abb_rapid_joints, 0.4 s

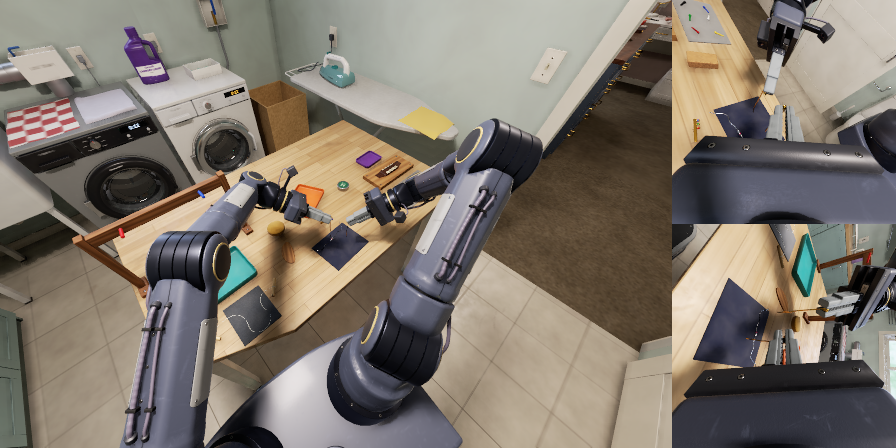R joints 57 30 7 98 40 70 -38, 407 -370 131, 39 77 -50, 38 36 85, 4. L joints -40 79 -17 44 63 85 93, 430 -294 172, -57 -68 -47, -82 44 36, 4. Torso joints 508. Camera 35 -47 716, 51 -37 -78, -58 -82 0
T_ROB_R: MoveAbsJ [56.8,29.8,7.4,98.2,39.9,70.3,-38.1], vmax, fine, tool0;
T_ROB_R: g_MoveTo 3.9;
T_ROB_L: MoveAbsJ [-39.9,79.2,-17.3,44.4,62.6,84.7,92.8], vmax, fine, tool0;
T_ROB_L: g_MoveTo 4.4;
Set_torso [508.1];

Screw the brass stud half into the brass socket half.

T_ROB_R: MoveAbsJ [58.9,30.0,11.0,96.2,38.3,74.0,-52.9], vmax, fine, tool0;
T_ROB_R: g_MoveTo 0.0;
T_ROB_L: g_MoveTo 0.0;
